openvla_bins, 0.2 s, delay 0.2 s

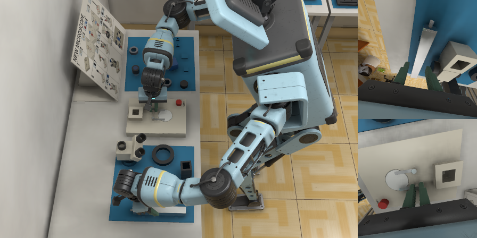R -104 -43 1856, -2 54 84, -100 3 -5, 11. L -83 313 1609, 41 51 75, 2 -83 55, 42. Base. Camera 1585, 1 -55 -84

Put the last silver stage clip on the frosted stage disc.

128 128 129 128 128 128 1 128 128 128 128 128 128 96 128 128 128
